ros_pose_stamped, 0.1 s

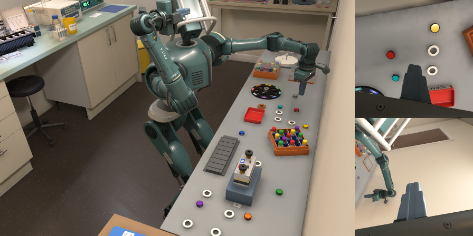R 217 -257 597, 10 99 -4, -5 4 100, 0. L 542 194 149, -1 0 -100, -17 -99 0, 0. Base. Camera 898 -1206 915, -52 66 -55, 80 59 -5
right_pose: {position: {x: 0.2173, y: -0.2575, z: 0.5966}, orientation: {x: 0.016, y: 0.719, z: 0.692, w: 0.056}}
right_gripper: {position: 0.0000}
left_pose: {position: {x: 0.5419, y: 0.1944, z: 0.1494}, orientation: {x: -0.996, y: 0.084, z: 0.004, w: 0.002}}
left_gripper: {position: 0.0000}
base: {forward: 0.0000, left: 0.0000, turn_left: 0.000}

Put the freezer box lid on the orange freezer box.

right_pose: {position: {x: 0.2784, y: -0.2203, z: 0.5647}, orientation: {x: 0.180, y: 0.756, z: 0.628, w: 0.034}}
left_pose: {position: {x: 0.5418, y: 0.1943, z: 0.1492}, orientation: {x: -0.996, y: 0.084, z: 0.004, w: 0.002}}
